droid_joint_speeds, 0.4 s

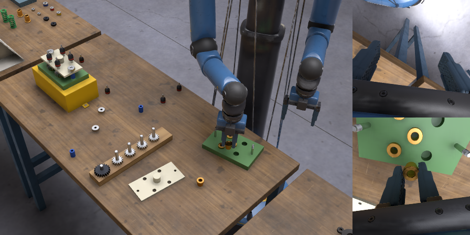R joints -34 6 98 0 -104 28, 403 2 77, 0 -1 -100, -11 99 -1, 24. L joints -1 -35 135 0 -100 1, 223 213 96, 0 0 -100, 0 100 0, 94. Torso joints 804. Base. Camera 1497 181 1215, -69 -24 -68, -32 95 0

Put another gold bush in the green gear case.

[-0.14, 0.04, -0.15, 0.00, 0.11, 0.14, 1.00, 0.00, 0.00, 0.00, 0.00, 0.00, 0.00, 0.00, 0.000, 0.000, 0.000, 0.000]
